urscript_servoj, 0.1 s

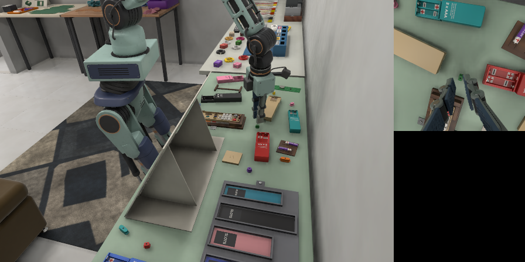R joints 25 50 2 95 12 38 -54, 521 -168 57, 4 16 -99, 35 -93 -13, 19. Torso joints 417. Base. Camera 430 -1047 588, -13 82 -56, 99 11 -6
servoj([0.4420, 0.8651, 0.0382, 1.6629, 0.2115, 0.6562, -0.9464])
rq_move(219)
set_torso([0.417])
set_base([0.000, 0.000, 0.0000])

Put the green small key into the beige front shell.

servoj([0.2660, 0.8521, -0.1186, 1.6856, 0.2520, 0.6277, -0.5827])
